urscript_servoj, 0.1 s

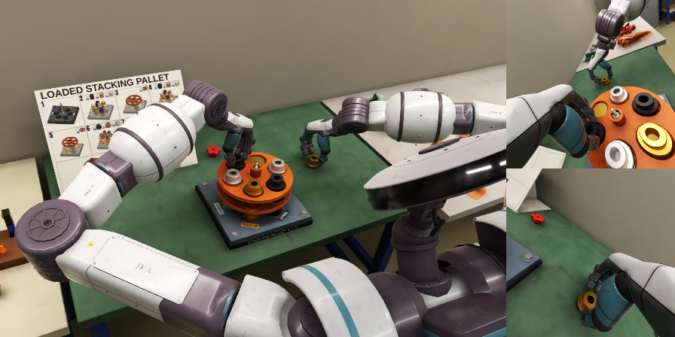R joints 137 53 -107 110 -120 59 -118, 802 -205 41, 1 -1 -100, 100 9 0, 46, tips 21 24 153, 34 91 154, 9 91 154. L joints 125 51 -78 109 92 -63 3, 734 100 155, 0 -1 -100, -57 82 -1, 25, tips 22 -35 153, 34 -80 154, 9 -81 155. Torso joints 281. Base. Camera -185 485 921, 70 -34 -63, -37 -92 8
servoj([2.3871, 0.9269, -1.8635, 1.9132, -2.0888, 1.0276, -2.0625]) # right
rq_move(156) # right
set_thumb([0.021, 0.024, 0.153]) # right
set_index([0.034, 0.091, 0.154]) # right
set_middle([0.009, 0.091, 0.154]) # right
servoj([2.1899, 0.8852, -1.3675, 1.9000, 1.6005, -1.1056, 0.0571]) # left
rq_move(201) # left
set_thumb([0.022, -0.035, 0.153]) # left
set_index([0.034, -0.080, 0.154]) # left
set_middle([0.009, -0.081, 0.155]) # left
set_torso([0.281])
set_base([0.000, 0.000, 0.0000])

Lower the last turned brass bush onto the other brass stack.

servoj([2.3798, 0.9280, -1.8645, 1.9151, -2.0988, 1.0242, -2.0570]) # right
rq_move(155) # right
set_index([0.033, 0.091, 0.154]) # right
servoj([2.1853, 0.8857, -1.3681, 1.9005, 1.5965, -1.1020, 0.0565]) # left
rq_move(233) # left
set_thumb([0.023, -0.067, 0.142]) # left
set_index([0.032, -0.066, 0.150]) # left
set_middle([0.008, -0.063, 0.147]) # left
set_base([0.000, 0.000, 0.0003])
